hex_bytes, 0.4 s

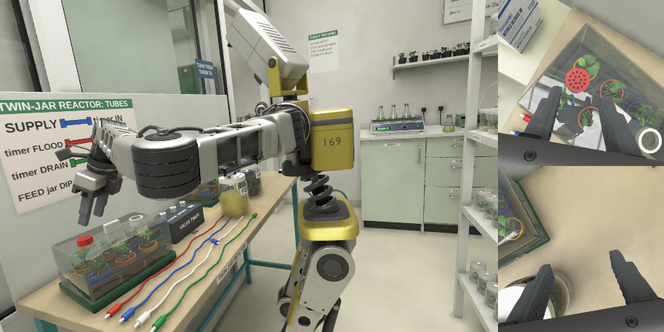R -9 197 1357, -33 91 26, 63 1 78, 62. L -400 209 598, -44 90 5, 10 0 99, 42. Base. Camera 408, -2 21 98, 99 10 0

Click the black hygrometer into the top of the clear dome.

758C219C87FF8098086EE5037714FD87C7D47259D9800800800
